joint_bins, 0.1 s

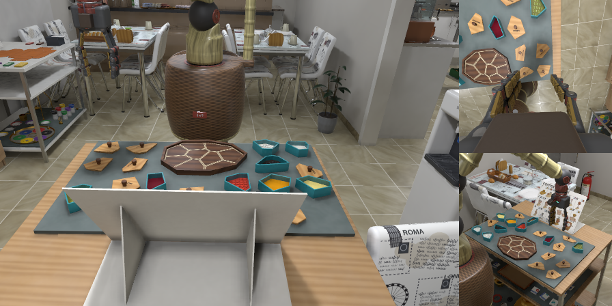R joints 26 13 20 94 -1 54 -26, 537 -247 324, -1 0 -100, 0 -100 0, 72. Torso joints 301. Base. Camera 1496 195 599, -87 -4 -48, -7 100 3

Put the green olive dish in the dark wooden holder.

124 139 126 116 128 131 130 61 128 128 128 128
